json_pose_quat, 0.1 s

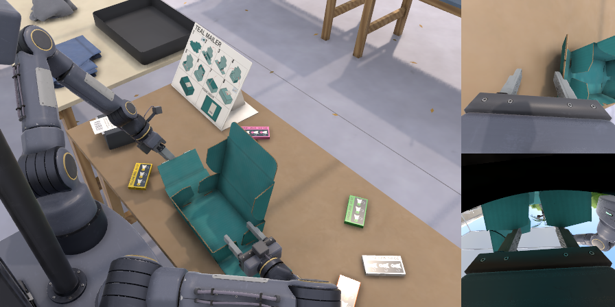R 410 -109 85, 8 100 -4, -100 8 0, 67. L 437 273 65, 40 -44 -80, -8 -89 45, 62. Base. Camera -48 -623 1098, 45 54 -71, 77 -64 0
{"right": {"position": [0.410, -0.109, 0.085], "rotation": [0.507, -0.488, 0.533, 0.470], "gripper": 0.067}, "left": {"position": [0.437, 0.273, 0.065], "rotation": [0.234, 0.950, 0.011, 0.207], "gripper": 0.062}, "base": [0.000, 0.000, 0.000]}

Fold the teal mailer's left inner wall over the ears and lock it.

{"right": {"position": [0.409, -0.110, 0.074], "rotation": [0.501, -0.494, 0.540, 0.461], "gripper": 0.068}, "left": {"position": [0.432, 0.218, 0.074], "rotation": [0.359, 0.908, 0.046, 0.211]}}
